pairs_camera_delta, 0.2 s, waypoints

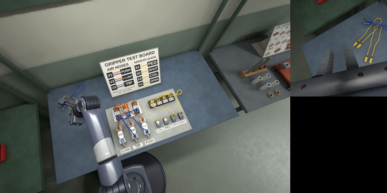R -377 107 731, -68 34 66, -8 -92 38, 25. Base. Camera 1086, 3 -39 -92

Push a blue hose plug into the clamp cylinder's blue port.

base forward=+0 left=+28 turn_left=+0.0
